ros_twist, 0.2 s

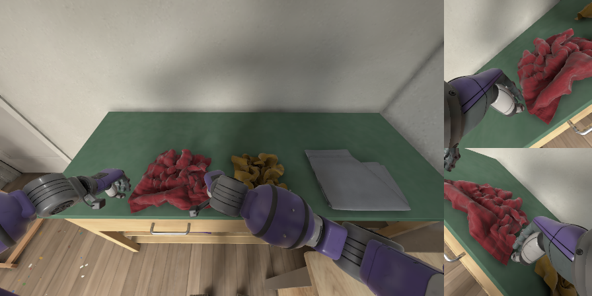R 350 29 184, 0 0 -100, 96 29 0, 8, tips 15 34 125, 21 57 126, 4 57 125, -13 57 122. L 357 334 188, 0 0 -100, -99 10 0, 6, tips 15 -36 124, 21 -59 126, 4 -57 125, -13 -57 122. Base. Head 0 49. Camera 96 0 713, 66 0 -75, 0 -100 0

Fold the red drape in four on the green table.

right_twist: {linear: {x: 0.096, y: 0.006, z: 0.124}, angular: {x: 0.00, y: 0.00, z: 0.00}}
right_gripper: {position: 0.006}
right_thumb: {thumb_x: 0.000, thumb_y: 0.000, thumb_z: 0.000}
right_index: {index_x: 0.000, index_y: 0.000, index_z: 0.000}
right_middle: {middle_x: 0.000, middle_y: 0.000, middle_z: 0.000}
right_ring: {ring_x: 0.000, ring_y: 0.000, ring_z: 0.000}
left_twist: {linear: {x: 0.118, y: -0.028, z: 0.128}, angular: {x: 0.00, y: 0.00, z: 0.00}}
left_gripper: {position: 0.006}
left_thumb: {thumb_x: 0.000, thumb_y: 0.000, thumb_z: 0.000}
left_index: {index_x: 0.000, index_y: 0.000, index_z: 0.000}
left_middle: {middle_x: 0.000, middle_y: 0.000, middle_z: 0.000}
left_ring: {ring_x: 0.000, ring_y: 0.000, ring_z: 0.000}
cmd_vel: {linear: {x: 0.000, y: 0.000}, angular: {z: 0.00}}
head: {pan: 0.00, tilt: 0.00}
